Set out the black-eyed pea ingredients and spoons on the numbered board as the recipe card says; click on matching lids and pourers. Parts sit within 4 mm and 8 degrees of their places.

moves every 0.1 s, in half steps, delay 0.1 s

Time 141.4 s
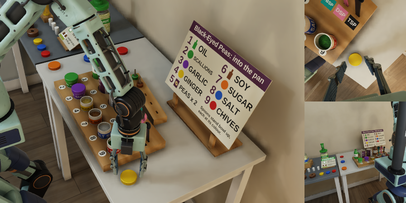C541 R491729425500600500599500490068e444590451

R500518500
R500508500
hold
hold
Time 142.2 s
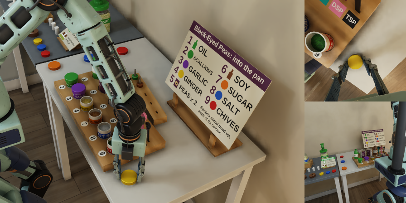C541 R491733425500600500599500490053e445591451

R490434518
R482422530
R472422546
R464432563
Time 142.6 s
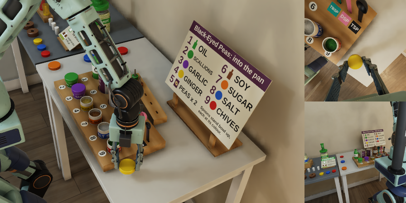C541 R488718430501600500599500490053e432581456

R457458578
R452482587
R449496593
R449498595
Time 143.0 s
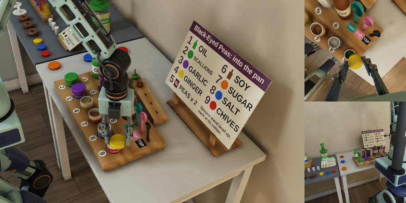C541 R479710448500600500599500490053e419574462

R447498597500498500500
R445498597
R447498594501500501500e461490523
R447498597
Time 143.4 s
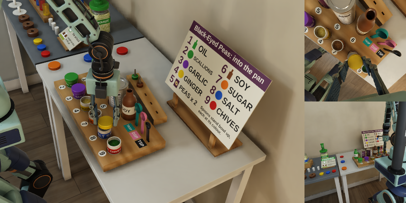C541 R467709469501600499600499490053e409571467

R447498597
R449498593
R450498588
R456498580
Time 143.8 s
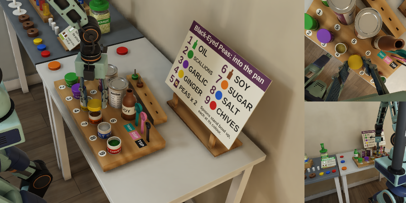C541 R456709489500600499600500490053e403570471

R467498560
R478498540
R490498518
hold
